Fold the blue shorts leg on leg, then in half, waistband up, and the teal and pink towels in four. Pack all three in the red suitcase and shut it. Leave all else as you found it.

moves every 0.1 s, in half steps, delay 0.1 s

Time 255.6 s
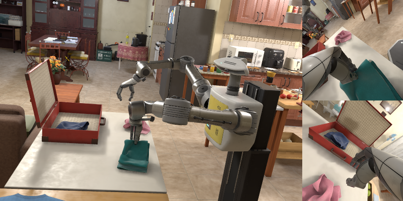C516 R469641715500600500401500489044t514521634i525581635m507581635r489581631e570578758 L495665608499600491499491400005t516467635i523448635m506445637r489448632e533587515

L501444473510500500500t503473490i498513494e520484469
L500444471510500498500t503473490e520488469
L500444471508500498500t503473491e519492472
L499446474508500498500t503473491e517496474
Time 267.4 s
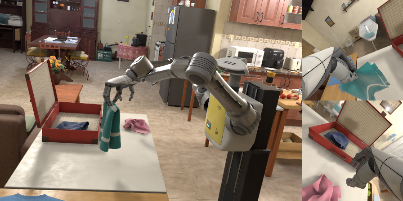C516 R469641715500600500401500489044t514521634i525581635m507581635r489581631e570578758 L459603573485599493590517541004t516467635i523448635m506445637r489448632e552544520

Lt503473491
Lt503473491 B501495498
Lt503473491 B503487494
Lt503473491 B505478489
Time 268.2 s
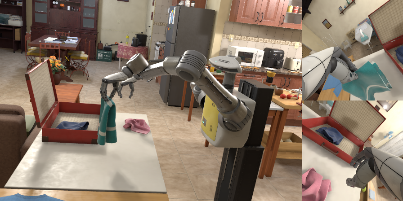C516 R468641730500600500400500493044t514521634i525581635m507581635r489581631e571578773 L453603588484599493591517538004t516467635i523447635m506445637r489448632e542544536

Lt503473490 B512444473
Lt503473491 B513440471
Lt503473491 B513436470
Lt503473491 B513436470
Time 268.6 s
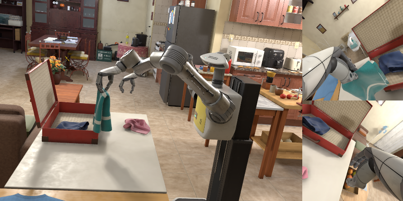C516 R468641763500600500400500501044t514521634i525581635m507581635r489581631e574578799 L442603623484599495594517531004t516467635i523447635m506445637r489448632e526544566

L504496497t503473491 B513435470
Lt503473491 B513437470
Lt503473491 B513439471
Lt503473491 B512444473
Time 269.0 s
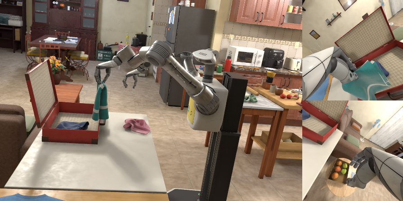C516 R471641808500600500401500511044t514521634i525581635m507581635r489581631e579578829 L432603672483599496596517521004t516467635i523447635m506445637r489448632e511544601

Lt503473491 B511448476
Lt503473491 B510455479
Lt503473491 B508462482
Lt503473491 B507470485
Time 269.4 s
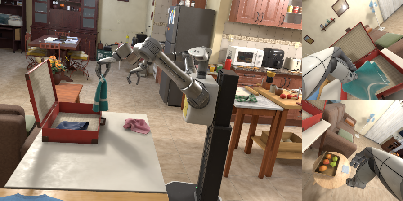C516 R476641841500600500402500518044t514521634i525581635m507581635r489581631e586578853 L427603707483599497598517514004t516466635i523447635m506445637r489448632e501544630

Lt503473491 B505478490
Lt503473491 B503487494
Lt503473491
Lt503473490
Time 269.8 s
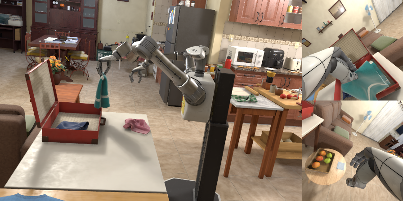C516 R480641855500600500402500521044t514521634i525581635m507581635r489581631e589578864 L426603723483599498598517511004t516466635i523447635m506445637r489448632e497544644

Lt503473490
R502498500 Lt503473491
Lt503473491
Lt503473491
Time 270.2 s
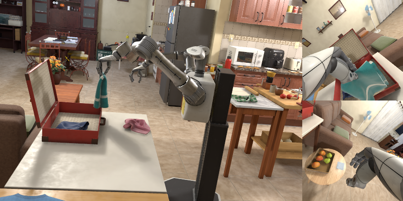C516 R480640854500600500402500521044t514521634i525581635m507581635r489581631e589578864 L426603722483599498598517511004t516466635i523447635m506445637r489448632e497544644

Lt503473491
Lt503473491
Lt503473490
Lt503473490
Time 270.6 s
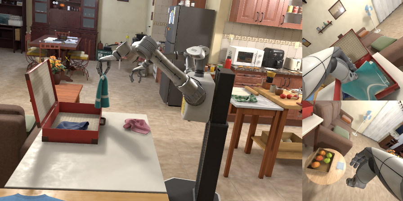C516 R480641855500600500402500521044t514521634i525581635m507581635r489581631e589578864 L426603723483599498598517511004t516466635i523447635m506445637r489448632e497544644

Lt503473491
Lt503473491
Lt503473491
Lt503473491
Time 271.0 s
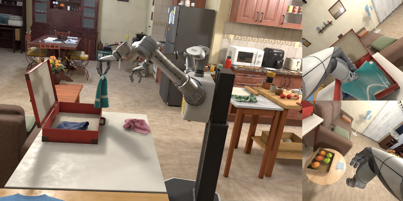C516 R480641855500600500402500521044t514521634i525581635m507581635r489581631e589578864 L426603723483599498598517511004t516466635i523447635m506445637r489448632e497544644

Lt503473491
Lt503473491
Lt503473490
Lt503473490
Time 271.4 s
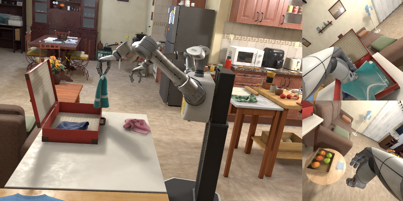C516 R480641855500600500402500521044t514521634i525581635m507581635r489581631e589578864 L426603723483599498598517511004t516466635i523447635m506445637r489448632e497544644

Lt503473491
Lt503473491
Lt503473491
Lt503473491
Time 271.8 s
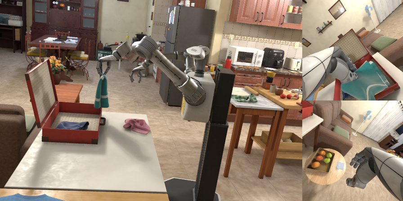C516 R480641855500600500402500521044t514521634i525581635m507581635r489581631e589578864 L426603723483599498598517511004t516466635i523447635m506445637r489448632e497544644

Lt503473491
Lt503473490
Lt503473490
Lt503473491
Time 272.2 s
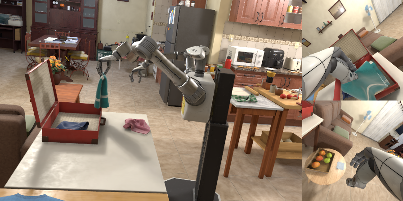C516 R480641855500600500402500521044t514521634i525581635m507581635r489581631e589578864 L426603723483599498598517511004t516466635i523447635m506445637r489448632e497544644

Lt503473491
Lt503473491
Lt503473491
Lt503473491
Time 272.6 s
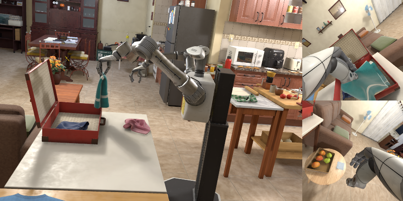C516 R480641855500600500402500521044t514521634i525581635m507581635r489581631e589578864 L426603723483599498598517511004t516466635i523447635m506445637r489448632e497544644

Lt503473490
Lt503473490
Lt503473491
Lt503473491
L497498496t503473491
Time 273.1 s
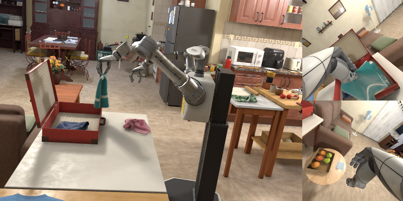C516 R480641855500600500402500521044t514521634i525581635m507581635r489581631e589578864 L426603723483599498598517511004t516466635i523447635m506445637r489448632e497544644

L487498495t503473491
L476502491t503473491
L465504489t503473490
L461508488t503473490
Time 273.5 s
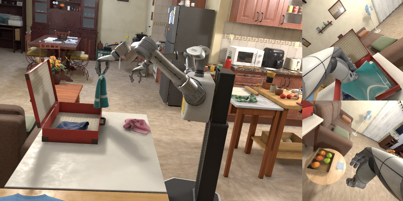C516 R480641855500600500402500521044t514521634i525581635m507581635r489581631e589578864 L423603722483599498598517511004t516466635i523447635m506445637r489448632e496545645

L463512489t503473491
L469520490500502502500t503473491
L474528491t503473491
L482534493t503473491e485520507
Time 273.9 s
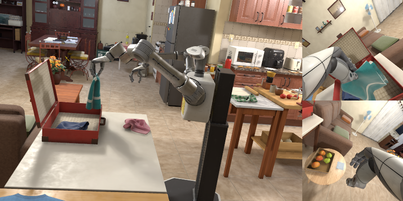C516 R480641855500600500402500521044t514521634i525581635m507581635r489581631e589578864 L414607720483599498598517510004t516466635i523447635m506445637r489448632e493549645

L489540494t503473491e486520509
L493538497t503473490e487520507
L495540497t503473490
L505538497t503473491
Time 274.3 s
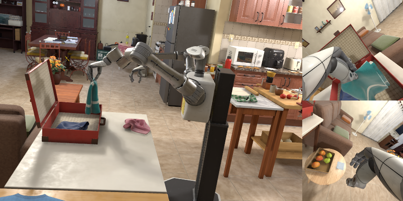C516 R480641855500600500402500521044t514521634i525581635m507581635r489581631e589578864 L411614720483598498598517510004t516466635i523447635m506445637r489448632e490553646

L518536498t503473491
L529530500t503473491
L535526501t503473491
L531526500t503473491
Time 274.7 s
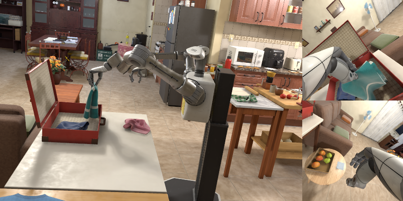C516 R480641855500600500402500521044t514521634i525581635m507581635r489581631e589578864 L413623720482598498598518510004t516466635i523447635m506445637r489448632e488556645

L522530500t503473490
L505534497t503473490e491514508
L487534497t503473491
L476532495t503473491
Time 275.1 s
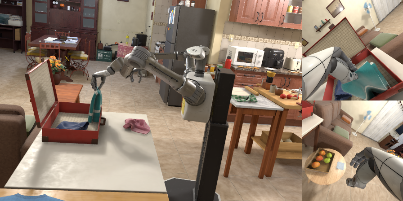C516 R480641855500600500402500521044t514521634i525581635m507581635r489581631e589578864 L418630720482598498598518510004t516466635i523447635m506445637r489448632e487558644

L473530495500500502500t503473491
L472528493501500504500t503473491
L472528493501500504500t503473491
L472528493501500504500t503473491
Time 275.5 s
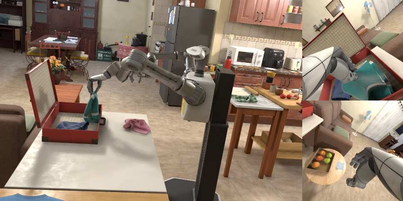C516 R480641855500600500402500521044t514521634i525581635m507581635r489581631e589578864 L411637720482598498598518510004t516466635i523447635m506445637r489448632e484564646

L470528494499500504500t503473491
L471526496499502506500t503473491
L471526496t503473491e489526515
L470526494501500506500t503473491
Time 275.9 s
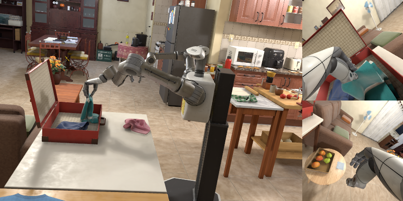C516 R480641855500600500402500521044t514521634i525581635m507581635r489581631e589578864 L405643719479598497597521510004t516466635i523447635m506445637r489448632e482570647

L470528494501500506500t503473491
L472528493501500506500t503473491
L472528493499500506500t503473491
L473528495499500506500t503473491
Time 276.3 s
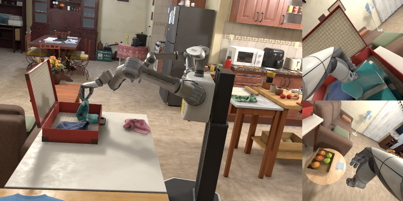C516 R480641855500600500402500521044t514521634i525581635m507581635r489581631e589578864 L398649718476597497597524510004t516466635i523447635m506445637r489448632e480576649

L473530495499500506500t503473491
L473528495501500506500t503473491
L474530495501502506500t503473491e491532516
L476526495499502506500t503473491
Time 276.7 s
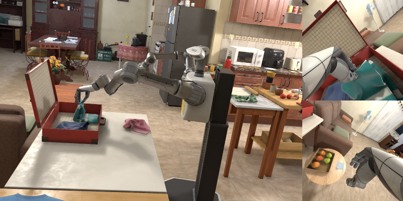C516 R480641855500600500402500521044t514521634i525581635m507581635r489581631e590578864 L391656718473596497596528510004t516466635i523447635m506445637r489448632e477583652

L480524494499500506500t503473491
L485520495501500506500t503473491
L489514496501500504500t503473491
L493506497t503473491
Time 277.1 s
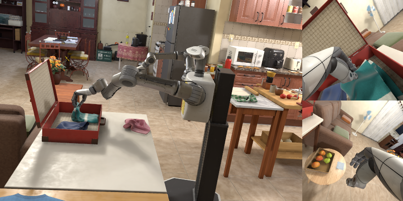C516 R480641855500600500402500521044t514521634i525581635m507581635r489581631e589578864 L386662717469595497595531510004t516466635i523447635m506445637r489448632e476588654

L500500498t503474491
L502498498500500502500t503474491
Lt503474491
Lt503474491
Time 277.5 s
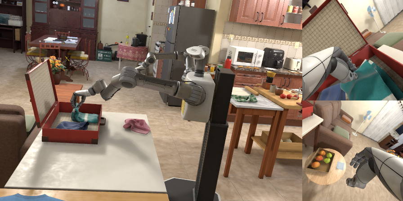C516 R480641855500600500402500521044t514521634i525581635m507581635r489581631e590578864 L385663717468595497594532510004t516466635i523447635m506445637r489448632e476590654

Lt503474491
L500500498t503474491
L493506497500500502500t503474491
L487514497t503474491
L481520496499500504500t503474491
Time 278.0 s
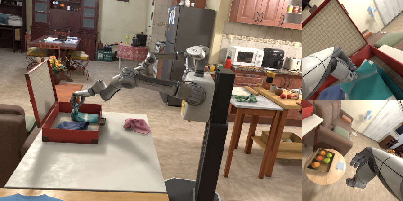C516 R480641855500600500402500521044t514521634i525581635m507581635r489581631e589578864 L383664717467594497594533510004t516466635i523447635m506445637r489448632e476591654

L478522494t503474491
L478522494501500504500t503474491
L481524496501502504500t503474491
L481524496t503474491
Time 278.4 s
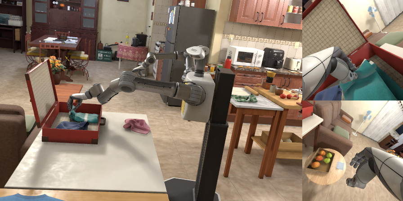C516 R480641855500600500402500521044t514521634i525581635m507581635r489581631e589578864 L379669716466594496593534510004t516466635i523447635m506445637r489448632e475597657

L483526495501500504500t503474491e499532523
L483526497t503474491
L485522497t503474491
L487522497498500502500t503474491
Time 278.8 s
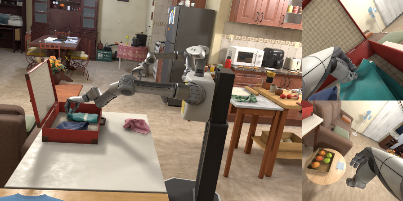C516 R480641855500600500402500521044t514521634i525581635m507581635r489581631e589577864 L374675716464593496593536510004t516466635i523447635m506445637r489448632e475603660

L489516496t503474491
L495512497t503474491
L497508496t503474491
Lt503474491
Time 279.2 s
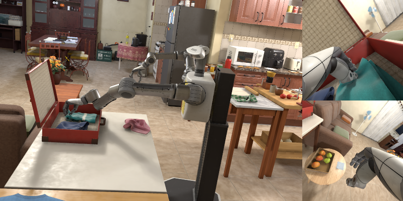C516 R480641855500600500402500521044t514521634i525581635m507581635r489581631e589577864 L372679716463593496593537510004t516466635i523446635m506445637r489448632e475608662

L501502496500500502500t503474491
Lt503474491
Lt503474491
Lt503474491
L499502496t503476492i499512495m500509495r500500499
L497500496t502482495i500506497m500505496r500498499
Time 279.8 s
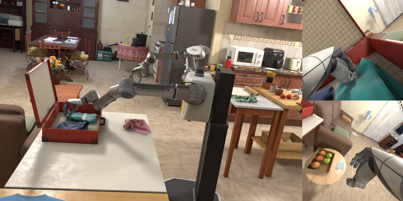C516 R480641855500600500402500521044t514521634i525581635m507581635r489581631e589577864 L372679716463593496592537510004t516465635i523446635m506445637r489447632e475608662

L497500496502500500500t501491499i501493501m500497498r500493500
L497498496502500498500t501495499i500492500m499495498r500492500
L497498496t501494499i499496499
Lt501496499i499498498m500499498
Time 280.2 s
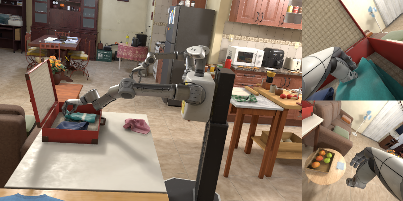C516 R480641855500600500402500521044t514521634i525581635m507581635r489581631e589577864 L371679715464593496593536510008t516463635i526439637m507439637r489441632e475609663

L499496496500500500500m500499498r500498500
L497496496t500498499i499498499m500499498r500498500
L497496496500500498500t500501499i499497499m500498498r500496500
L500496498t500502499i500497499m500497499
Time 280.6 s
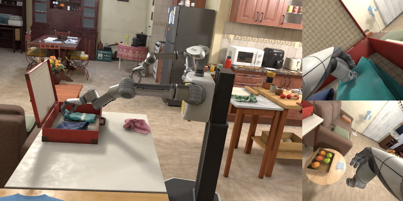C516 R480641855500600500402500521044t514521634i525581635m507581635r489581631e589577864 L370679715465593496593536510009t517461635i525436635m506436635r489437632e475609663

L500494498t499504499i500496500m500496500r500496500
L498496498t499507499i500495500m500494500r500494500
L500496498502500500500t498512499i500493501m500493501r500491500
Lt498513499i501494501m500493501r500492500
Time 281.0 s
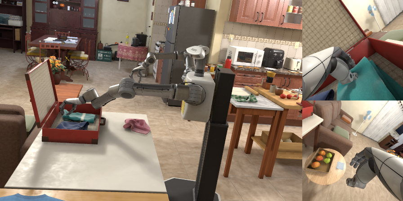C516 R480641855500600500402500521044t514521634i525581635m507581635r489581631e589577864 L369678715466594496593535510018t516465633i524431634m506431634r489432632e475609664

L504496497500500500500t498511500m500496501
Lt499508500
Lt499505501
hold
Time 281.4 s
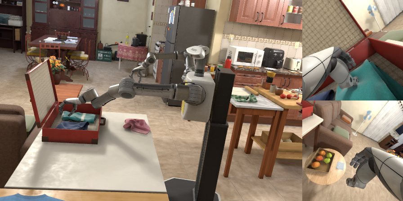C516 R480641855500600500402500521044t514521634i525581635m507581635r489581631e589577864 L369678715466594496593534510036t514477633i525425635m506425635r489424632e475609664

L502500498t500501501
Lt499504501i500499500m500499500r500499500
L502492498t500497501i500502500m500501500r500502500
L500482498t500498501i500497500m500498500r500497500
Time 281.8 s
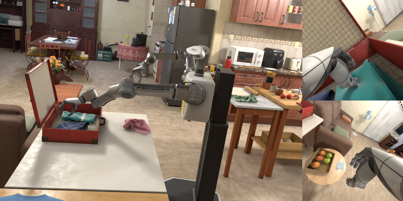C516 R480641855500600500402500521044t514521634i525581635m507581635r489581631e589577864 L369678715466594496593534510038t514479633i525424635m506424635r489424632e475609664

L498468498502500498500
L497456496501500496500t500498500i500498500r500498500e500474508
L503450495t500501500i500498500m500498500r500498500e501464504
L507448494500500498500t500500499i499500500m500499500r500500499
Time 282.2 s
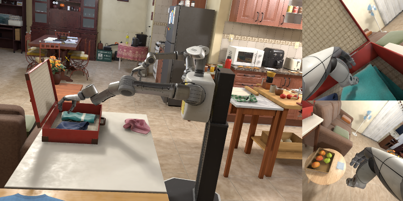C516 R480641855500600500402500521044t514521634i525581635m507581635r489581631e589577864 L368671715468595497594532510038t514476634i525422635m506422635r489422632e475605664

L513450493499500496500t500502500i500498500m500498500r500498500
L521454494501500496500t500501500i500499500m500499500r500499500
L527456492501500496500t500502500i500498500m500498500r500498500
L531460494499500496500t500501500i500499500m500499500r500499500
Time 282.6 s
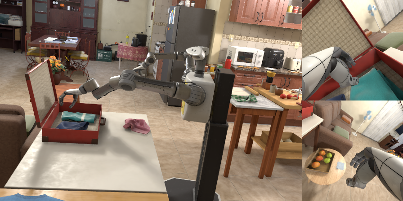C516 R480641855500600500402500521044t514521634i525581635m507581635r489581631e590578864 L371662715469595497595531510041t514478634i525421635m507421635r489420631e475596661

L531464494499500496500t500502500i500499500m500499500r500498500
L527472494t500501500i500499500r500499500
L524478495502500498500e503476493
L519486494
